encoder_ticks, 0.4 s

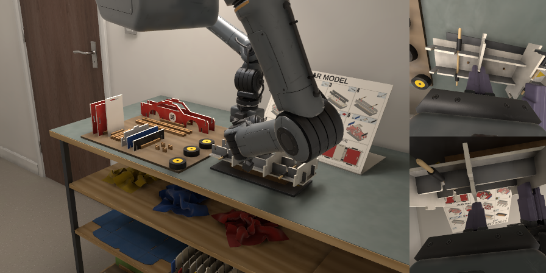R joints 18 24 -90 94 43 -31 31, 390 42 120, 77 41 -49, -47 88 0, 0. L joints 59 33 -103 100 -64 -30 -3, 345 142 93, 0 0 -100, 40 -92 0, 4. Torso joints 750. Base. Camera -360 -893 610, 44 82 -37, 88 -47 0
2249,2317,1019,3116,2541,1692,2397,0,2723,2418,878,3181,1321,1707,2010,4,750,0,0,2048

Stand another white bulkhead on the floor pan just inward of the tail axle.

2249,2318,1019,3114,2535,1687,2399,0,2722,2418,878,3184,1319,1705,2013,18,749,0,0,2048
